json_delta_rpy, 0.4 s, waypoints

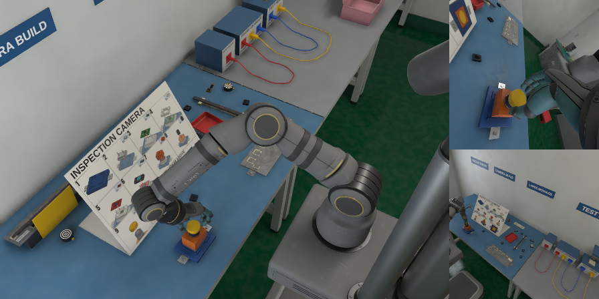R 403 173 102, 0 0 -100, -51 -86 0, 44, tips 12 11 105, 18 68 105, 3 68 105. Base. Camera 15 658 1092, 34 -57 -75, -86 -51 0

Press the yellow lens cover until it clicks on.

{"arm": {"position": {"x": 0.2, "y": -1.1, "z": -5.0}, "thumb": {"thumb_x": 0.1, "thumb_y": 0.2, "thumb_z": 0.0}, "index": {"index_x": 0.6, "index_y": -0.3, "index_z": 0.0}, "middle": {"middle_x": 0.0, "middle_y": -0.2, "middle_z": 0.0}}, "base": {"forward": 0.0, "left": -0.1, "turn_left": 0.0}}
